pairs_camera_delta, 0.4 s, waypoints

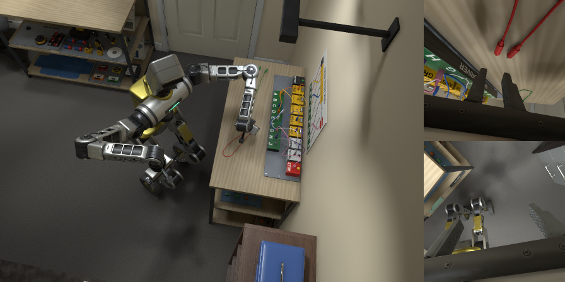R -218 157 1400, -3 49 87, -64 66 -39, 110. L 237 -82 1855, 38 -2 93, -77 -56 30, 26. Base. Camera 1634, 3 -49 -87

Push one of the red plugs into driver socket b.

R: position x=+0 y=+0 z=+0 | L: position x=-5 y=+10 z=+9 rotation rx=+1.1 ry=+2.2 rz=+1.5 | base forward=+0 left=+0 turn_left=+0.0
